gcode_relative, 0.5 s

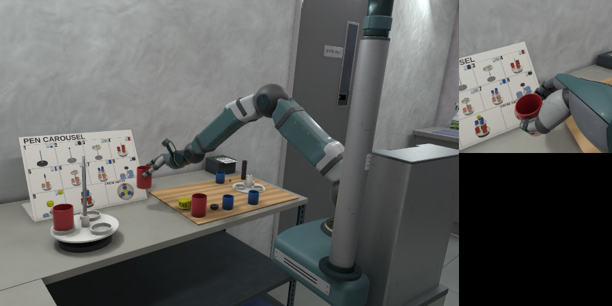R 765 288 145, 38 72 -59, 89 -46 0, 50, tips 15 12 124, 21 77 125, 4 78 125. Camera -502 788 564, 80 -55 -24, -55 -83 7

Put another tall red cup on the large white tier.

G91 G1 X-54.2 Y108.2 Z3.5 A-0.1 B-0.1 C9.2 S35.1
